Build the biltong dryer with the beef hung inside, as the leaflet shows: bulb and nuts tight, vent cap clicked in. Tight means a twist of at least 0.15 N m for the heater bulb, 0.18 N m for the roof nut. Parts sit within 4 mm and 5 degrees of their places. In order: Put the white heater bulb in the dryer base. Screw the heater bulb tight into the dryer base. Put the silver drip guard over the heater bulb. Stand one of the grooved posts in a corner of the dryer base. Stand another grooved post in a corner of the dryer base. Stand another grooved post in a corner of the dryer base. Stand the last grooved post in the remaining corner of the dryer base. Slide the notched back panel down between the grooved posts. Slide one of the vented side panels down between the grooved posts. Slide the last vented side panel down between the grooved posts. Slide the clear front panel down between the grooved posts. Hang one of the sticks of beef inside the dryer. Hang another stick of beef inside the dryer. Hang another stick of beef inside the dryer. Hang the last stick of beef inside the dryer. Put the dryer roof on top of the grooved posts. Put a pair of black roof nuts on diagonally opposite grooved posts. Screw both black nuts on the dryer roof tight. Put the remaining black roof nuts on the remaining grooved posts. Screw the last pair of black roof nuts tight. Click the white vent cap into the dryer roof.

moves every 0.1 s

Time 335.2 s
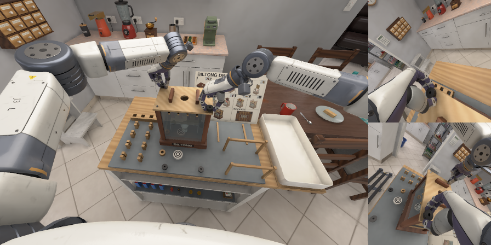C550 R525596351500600500407500537019t515530624i524565625m506565625r490542557l478542551e612549293 L474596391500600500575500434019t515471624i524436625m505436625r490464563l478458551e425541325 E506550

Rr500498503
Rr500498503
Rr500498503
Rr500498502
hold
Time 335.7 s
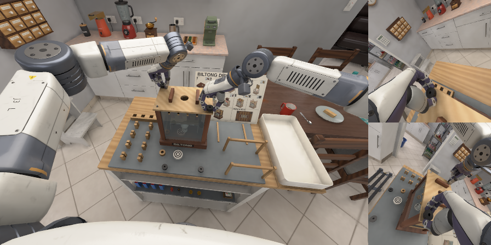C550 R525596351500600500407500537019t515531624i524565626m506565625r490538561l478541551e612549293 L474596391500600500575500434019t515471624i524436625m505436625r490464563l478458551e425541325 E506550

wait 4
R500499499
hold
hold
hold
R500499499500507500500 L500499500500506500500
R500499499500520500500 L500499500500516500500
R500499499500531500500 L499498500500524500500e479494494
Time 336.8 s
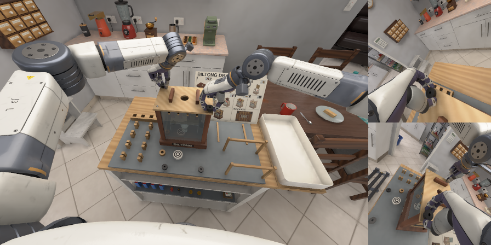C550 R525596351500600500411500546019t514531624i524565626m506566625r490538561l478541551e612547292 L474596391500600500569500428019t515471624i524436625m505436625r490464563l478458551e423541325 E506550

R500499499500536500500 L499498499501527500500
R500499500500536500500 L499499499501527500500
R500499500500536500500 L499499500500528500500
R500499500500536500500 L499499500500528500500
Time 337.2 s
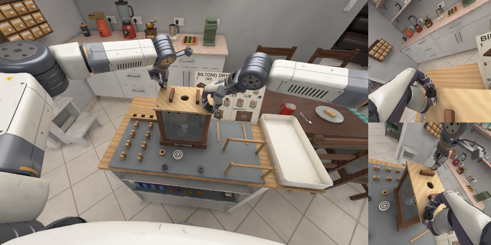C549 R525596351500600500442500581019t514531624i524564626m506566625r490538561l478541551e612542292 L474596391500600500539500408019t516471624i524436625m505437625r490464563l478458551e414540322 E506550

R500499500500537500500e486488510 L499499500500529500500
R500499500500530500500 L498499500500523500500
L498499500
R501499500500506500500
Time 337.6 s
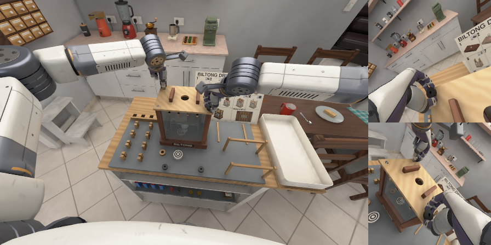C549 R525595351500600500476500597019t513531624i524564625m506566625r490538561l478541551e609539295 L474596391499600500511500401019t517471624i524436625m505437625r490464563l478458551e408541320 E506550

hold
hold
hold
R500500500500506499500 L498499499500509499500
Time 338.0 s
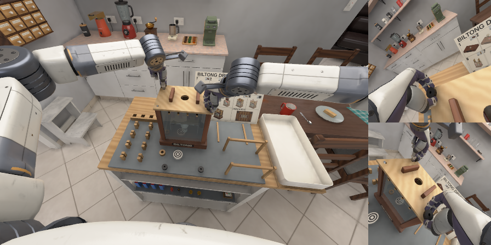C550 R525595351500600500477500597019t513531624i524564625m506566626r490538561l478541551e608539295 L474596391499600500511500401019t517471624i524436625m505437625r490464563l478458551e408541319 E506550

R500500500500516499500 L499499499500522500500e484501492
R500499499500524500500 L499499499500533500500
R500499500500528500500 L498499500500537500500
R501499500500528500500 L498500500500537499500
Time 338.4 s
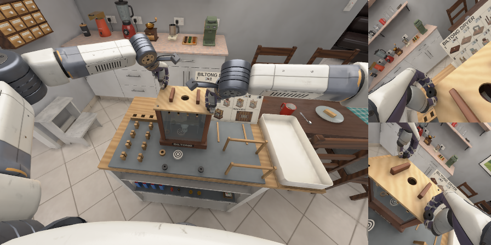C550 R525596351500600501503499600019t511531624i524563625m506566626r490538561l478541551e603538299 L474596391499600500475500403019t518470624i524435625m505437625r490464563l478458551e402543317 E506550

R501500500500528500500 L499500500500537499500
R501499499500522500500e482495510 L499499500501529499500e493507497
R502499499499513499500 L499499500501516500500
hold
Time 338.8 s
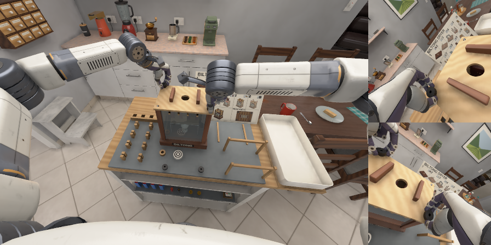C550 R525596351500600501531499595018t509531623i524563625m506566626r490538561l478541551e597537302 L474596391500600501442500419019t519470624i525434625m505437625r490464563l478458551e400546315 E506550

hold
hold
R502499499500502500500 L499500499499507500500
R501499499500506500500 L499500499499518500500
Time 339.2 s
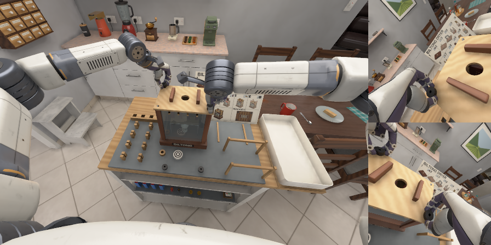C550 R525596351500600501532499595018t509531623i525563625m506566626r490538561l478541551e596537303 L474596391500600500439500421019t519470624i525434625m505437625r490464563l478458551e399546315 E506550

R501500499500509500500 L499500499500527500500
R502499499499510500500 L499500499500531500500
R502499499499508500500 L499500499500525499500
Lr500502503
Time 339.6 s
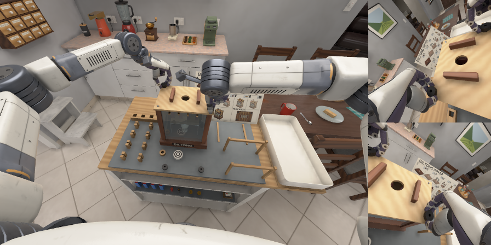C550 R525596351500600501542499591018t507531623i524562625m506566626r490538561l478541551e594537304 L474596392500600501416500446018t518469624i525433626m505437625r490464563l478458551e402551317 E506550

L501500498500505500500
hold
Lr500501502
L500500498499501500500
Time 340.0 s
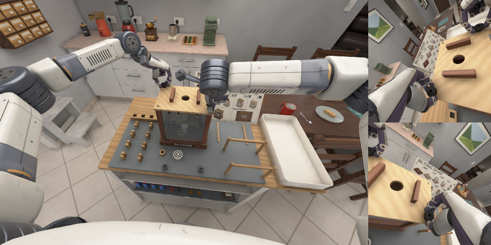C550 R525596351500600501543499590018t507531623i524562625m506566626r490538561l478541551e594537304 L474596392500600501414500449018t518468624i525433626m505437625r490467567l478458551e402551317 E506550

L500500499499510500500
L500500499499521500500
L500501499500530500500e520506511
L501500498500533500500
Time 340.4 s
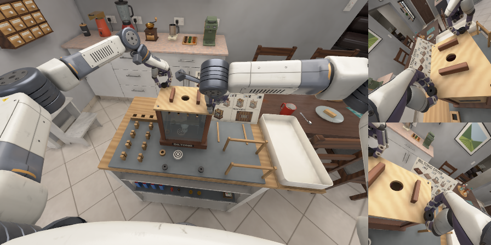C550 R525596351500600501543499590018t507531623i524561625m506566626r490538561l478541551e594537304 L474596392500600501403500475018t520468624i525432626m505438625r490467567l478458551e406553319 E506550

L501500498500533500500
L501500498499533500500
L501500498499524500500
hold
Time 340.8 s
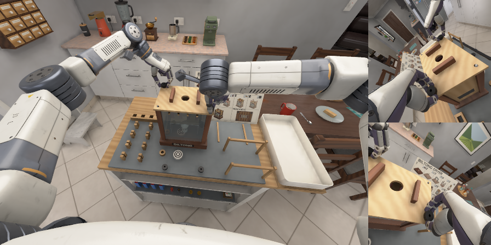C550 R525596351500600500543500590018t507530623i524561625m506565625r490538561l478541551e594537304 L474595392501600500400501510017t521468624i524432626m505439625r490467567l478458551e417554324 E506550

L500500497500504501500
hold
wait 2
Rt509517495i498493498m499492497r500499501 Lt495486496i499510498m501506498
Rt503506499i499498499m500497499 Lt498495499i500503499m500502499
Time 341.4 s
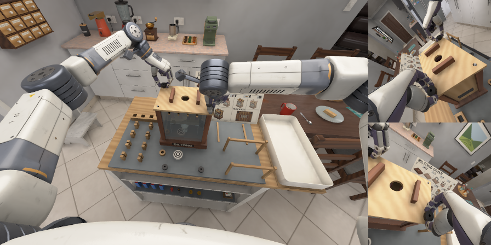C550 R525596351500600500543500590018t507530623i524561625m506565625r490538562l478541551e594537304 L474595392500600501401500511018t522468624i524432626m505439625r490467567l478458551e418554324 E506550

R502499500t500499500i500501500m500501500r500501500 Lt500501500i500499500m500499500
Rt500497500i500504500m500504500r500501499 Lt499503500i500497500m500497500
Rt500496500i500505500m500506500 Lt499505500i500495500m500495500
Rt504492500i500511500m500508500r500500502l500500503 Lt495511500i499493499m501489500r500497499l500502504
